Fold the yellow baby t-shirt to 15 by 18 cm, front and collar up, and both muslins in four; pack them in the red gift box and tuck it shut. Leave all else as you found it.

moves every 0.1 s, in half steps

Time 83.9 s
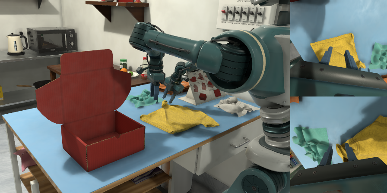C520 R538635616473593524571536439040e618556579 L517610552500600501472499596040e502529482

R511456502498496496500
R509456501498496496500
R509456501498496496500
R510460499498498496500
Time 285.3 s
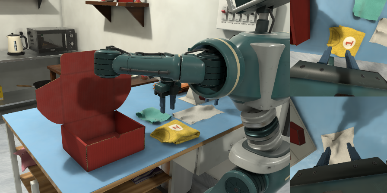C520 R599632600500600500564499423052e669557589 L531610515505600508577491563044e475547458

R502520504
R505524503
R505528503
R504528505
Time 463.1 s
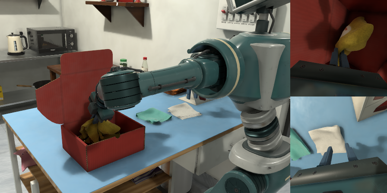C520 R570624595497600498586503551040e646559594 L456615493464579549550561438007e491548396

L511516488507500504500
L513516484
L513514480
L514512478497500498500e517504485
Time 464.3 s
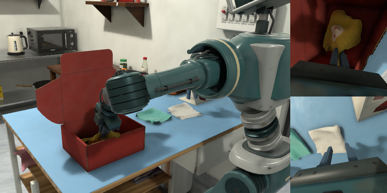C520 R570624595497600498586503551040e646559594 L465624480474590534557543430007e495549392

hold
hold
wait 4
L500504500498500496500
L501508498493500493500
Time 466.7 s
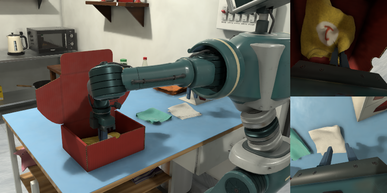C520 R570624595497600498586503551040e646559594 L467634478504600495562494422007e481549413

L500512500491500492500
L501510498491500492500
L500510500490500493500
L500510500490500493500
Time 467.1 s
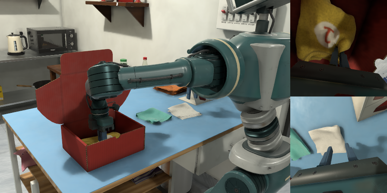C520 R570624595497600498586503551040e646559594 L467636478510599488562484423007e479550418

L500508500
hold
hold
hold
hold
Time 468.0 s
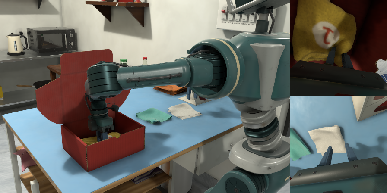C520 R570624595497600498586503551040e646559594 L467637478511598485561481423022e478551420

hold
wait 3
L504498493497500498500
L510494485493500496500
L512484482492498494500
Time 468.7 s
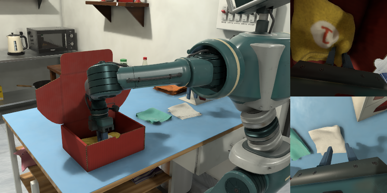C520 R570624595497600498586503551040e646559594 L468637476513598483561479424022e478550419

L514474483492498494500
L508468491497496498500
L500464500502494504500
L497462505504494505500
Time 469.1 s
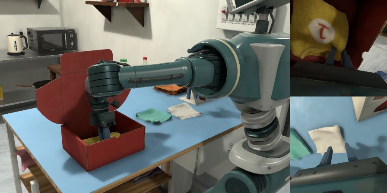C520 R570624595497600498586503551040e646559594 L470630474514597481563476426022e479549416

L498464506504492505500
L499466509504482508500
L498466511504472508500
L498466513504468508500
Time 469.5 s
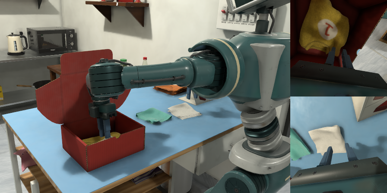C520 R570624595497600498586503551040e646559594 L469622476511598486574482435022e481548413

L499470516504468508500
L499470516503468509500
L501470517503468509500
L502474518504468508500
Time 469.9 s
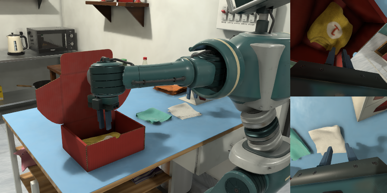C520 R570624595497600498586503551040e646559594 L469615480507599491589490455022e481547412

L501478517504468508500
L502478516503468507500
L504480515502468504500
L506482513502468501500
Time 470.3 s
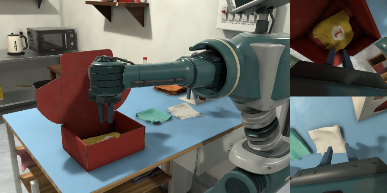C520 R570624595497600498586503551040e646559594 L470611483504600495597495475022e481546412

Re500500500 L506482513502466501500e498488506
L506482516502466504500
L506484516502468504500
L507486514502468504500
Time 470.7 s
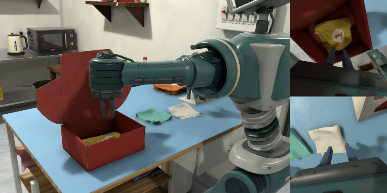C520 R570624595497600498586503551040e646559594 L471606486503600497600498504022e481544413

L507486514503466502500
L509488516502466501500
L510490514501468503500
L508494510501474503500
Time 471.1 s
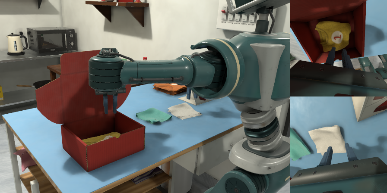C520 R570624595497600498586503551040e646559594 L473604489501600499596499526022e480544415

L504496508502482501500
L502498504
L502500501500498500500
hold
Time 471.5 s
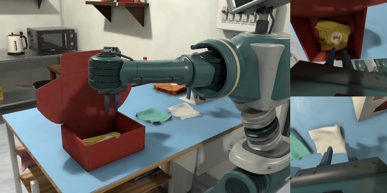C520 R570624595497600498586503551040e646559594 L474603491500600500593500537022e480544416

hold
L502510497500496500506
L504520493498492499500
L506532487498486499500
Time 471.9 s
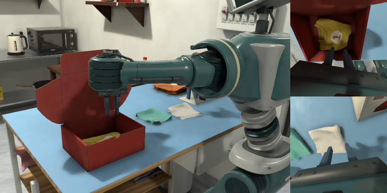C520 R570624595497600498586503551040e646559594 L474606490501600499591500541028e480544415

L507540486498482499500
L508544484497482498500
L508544484497482498500
L509544487497482498500
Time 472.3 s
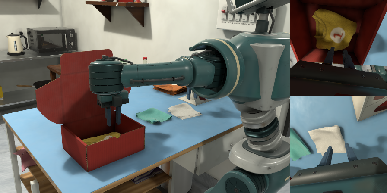C520 R570624595497600498586503551040e646559594 L476615486502600497585500552028e480546414

L509544487498482499500
L508544488498486499500
L508546488498492499500
L509546489498494499500
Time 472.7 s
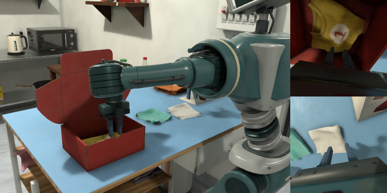C520 R570624595497600498586503551040e646559594 L478625484504600495579500561028e480549414

L508542491
L506534492500496500500
L504526493e497496505
L502514497e498496506
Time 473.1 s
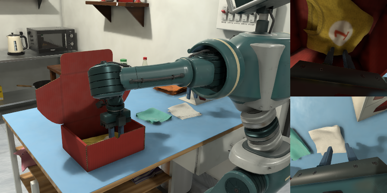C520 R570624595497600498586503551040e646559594 L480633482504600495577500564028e480549415

L500502500500500500500
hold
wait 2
L500504500
L500510500
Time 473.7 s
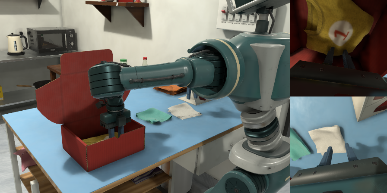C520 R570624595497600498586503551040e646559594 L480633482504600495577500564028e480549415

L500512500
L500512500
L500512500
L500512500
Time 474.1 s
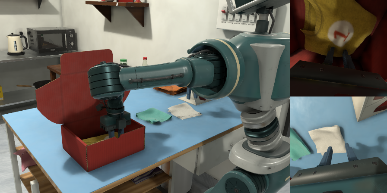C520 R570624595497600498586503551040e646559594 L480636482504600495577500564028e480550416

L499512502
L499510502
L500510500497498501500
L501512498
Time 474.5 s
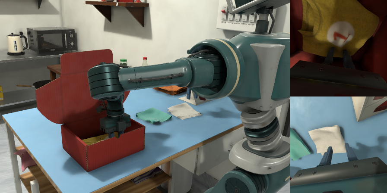C520 R570624595497600498586503551040e646559594 L479638482504600494577501564028e479551417

L500512500500500500500
hold
hold
L500492500
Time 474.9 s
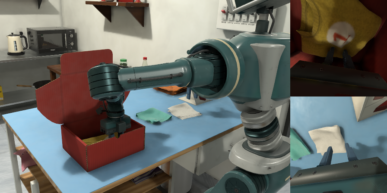C520 R570624595497600498586503551040e646559594 L479640482504600494577501564028e479551418

L500478500
L502462501
L502452501502500501500
L499448504
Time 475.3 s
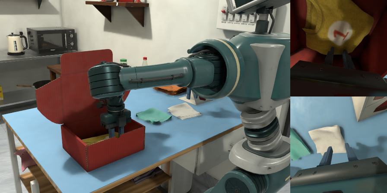C520 R570624595497600498586503551040e646559594 L480633482504600494577501564028e480549415

L499448504502500501500
L498450506
L499452509502500501500
L498452513503502502500
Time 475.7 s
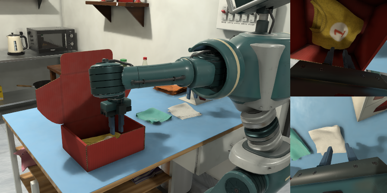C520 R570624595497600498586503551040e646559594 L479621484502600496577501564028e481548412

L498452518503502502500
L499452523503502502500
L498456525503502502500
L499464523
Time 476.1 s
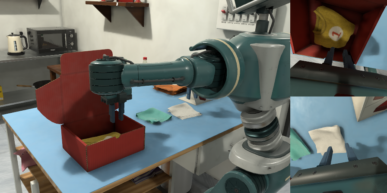C520 R570624595497600498586503551040e646559594 L479610488500600499578500563028e480546414

L498474518502500501500
L499488509
hold
hold
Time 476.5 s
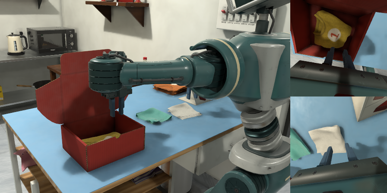C520 R570624595497600498586503551040e646559594 L479607491500600500578500563028e480545416

L514498512500500500512e497488512
L528494526e490488529
L543490540e486490543
L555492551500498500500
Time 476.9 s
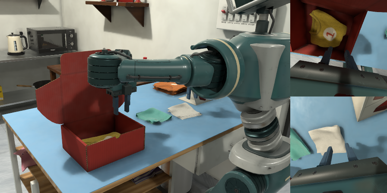C520 R570624595497600498586503551040e646559594 L484605496500600499578500563040e478543421

L561494557
L559494559
L559498559503498499500
L559502559e496486579
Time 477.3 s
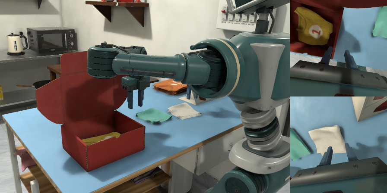C520 R570624595497600498586503551040e646559594 L498604509500600500577500564040e474541437

L559502559e500488584
L560502561e502494583
L557506562
L556510561500498500500
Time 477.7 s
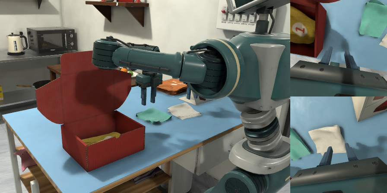C520 R570624595497600498586503551040e646559594 L511605522500600500577500564040e475539456

L553508561
L547508563
L541514565500498500500
L533518570e531504573
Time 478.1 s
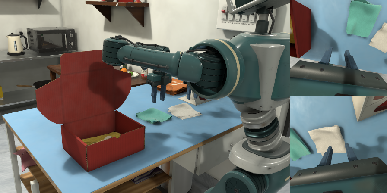C520 R570624595497600498586503551040e646559594 L522608536500600499576501565040e480541475

L527522575
L523524578
L517528579502498501500
L513532578501498503500
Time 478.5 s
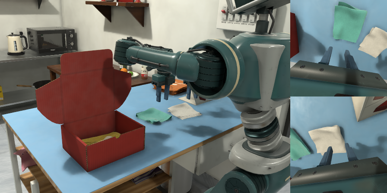C520 R570624595497600498586503551040e646559594 L527613553499600499575501566040e489544490

L508536575
L505538573499500502500
L501544568499498502500
L497548563501498503500
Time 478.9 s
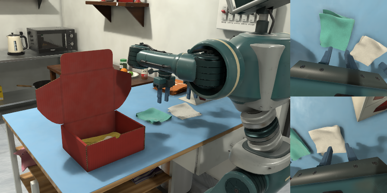C520 R570624595497600498586503551040e646559594 L529622569498600498574503567040e500551503

L493542550
L494532534
L495518518502498501500
hold
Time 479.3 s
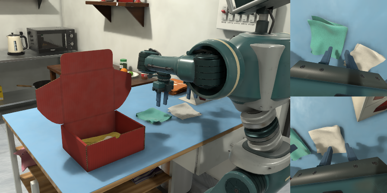C520 R570624595497600498586503551040e646559594 L529629577498600498574503568040e508556508

hold
hold
L499506502500502500500
L499516502499502502500e508502506
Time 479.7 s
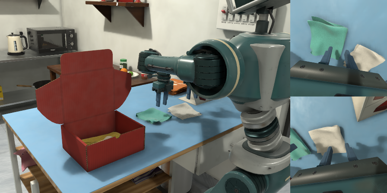C520 R570624595497600498586503551040e646559594 L528629578497600498573503568040e508557508

L501526503
L501530503499502502500
L499532502
L499532502499502502500
